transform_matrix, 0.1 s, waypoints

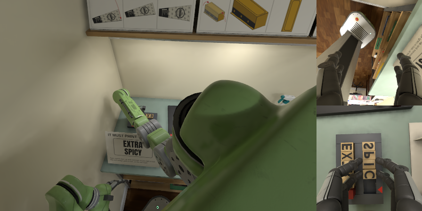R 504 -393 869, -32 -22 -92, -57 82 0, 28, tips 18 -22 146, 18 22 147, -18 23 147, -18 -22 147. L 250 1 968, -22 -21 -95, 69 -72 0, 126, tips 18 74 147, 18 -74 147, -18 -74 147, -18 74 147. Base. Head -50 49. Camera 83 -61 1631, 42 -51 -75, -77 -64 0
right matrix: -0.756 -0.573 -0.317 0.504 -0.530 0.819 -0.220 -0.393 0.385 0.002 -0.923 0.869; gripper: 0.028; thumb: 0.018 -0.022 0.146; index: 0.018 0.022 0.147; middle: -0.018 0.023 0.147; ring: -0.018 -0.022 0.147
left matrix: 0.687 0.693 -0.217 0.250 0.661 -0.721 -0.207 0.001 -0.300 -0.001 -0.954 0.968; gripper: 0.126; thumb: 0.018 0.074 0.147; index: 0.018 -0.074 0.147; middle: -0.018 -0.074 0.147; ring: -0.018 0.074 0.147
base: 0.000 0.000 0.000
head: -0.874 0.851

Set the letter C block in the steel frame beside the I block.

right matrix: -0.756 -0.573 -0.316 0.504 -0.527 0.820 -0.225 -0.392 0.388 -0.004 -0.922 0.869; gripper: 0.043; thumb: 0.018 -0.029 0.146; index: 0.018 0.030 0.147; middle: -0.018 0.024 0.145; ring: -0.018 -0.022 0.145
left matrix: 0.688 0.692 -0.218 0.250 0.659 -0.722 -0.211 0.001 -0.303 0.001 -0.953 0.968
head: -0.860 0.849
